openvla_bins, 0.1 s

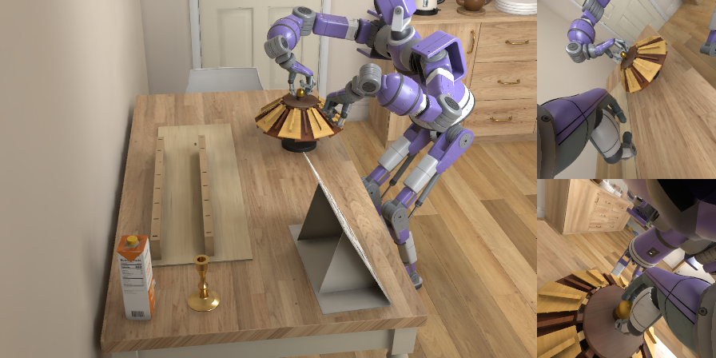R 122 -330 2412, 1 87 49, 93 -18 31, 37, tips 15 21 124, 24 73 125, 7 73 125, -10 40 66. L 202 -176 2047, -36 87 32, 41 46 -79, 10, tips 17 -29 106, 18 -65 108, 6 -44 74, -10 -41 65. Base. Camera 1147, 1 -86 -50

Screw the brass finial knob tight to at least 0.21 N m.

128 128 128 128 91 107 100 128 128 128 128 128 128 128 128 128 128 128 128 128 128 128 128 128 128 25 128 128 128 128 128 128 128 128 128 128 128 128 128 128 128
